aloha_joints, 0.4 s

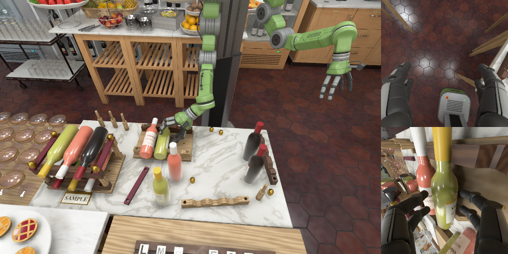R joints 27 -13 19 83 108 86 67, 348 -528 85, -6 -75 -66, 30 61 -73, 62, tips 19 -39 147, 18 39 146, -18 39 146, -18 -39 146. L joints 6 -21 67 73 140 118 -128, 551 243 267, 40 4 -92, 13 -99 1, 126, tips 18 74 147, 18 -74 147, -18 -74 147, -18 74 147. Torso joints 840. Base. Camera 976 -662 809, -64 26 -73, 37 93 0
[0.097, -0.365, 1.173, 1.277, 2.448, 2.054, -2.231, 1.00, 0.018, 0.074, 0.147, 0.018, -0.074, 0.147, -0.018, -0.074, 0.147, -0.018, 0.074, 0.147, 0.465, -0.233, 0.323, 1.443, 1.880, 1.496, 1.162, 0.49, 0.019, -0.039, 0.147, 0.018, 0.039, 0.146, -0.018, 0.039, 0.146, -0.018, -0.039, 0.146, 0.840, 0.000, 0.000, 0.000]

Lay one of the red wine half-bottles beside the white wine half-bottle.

[0.097, -0.365, 1.173, 1.277, 2.448, 2.054, -2.231, 1.00, 0.018, 0.074, 0.147, 0.018, -0.074, 0.147, -0.018, -0.074, 0.147, -0.018, 0.074, 0.147, 0.334, -0.359, 0.474, 1.606, 1.712, 1.762, 0.857, 0.61, 0.019, -0.047, 0.147, 0.018, 0.047, 0.146, -0.018, 0.047, 0.146, -0.018, -0.047, 0.146, 0.840, 0.000, 0.000, 0.000]
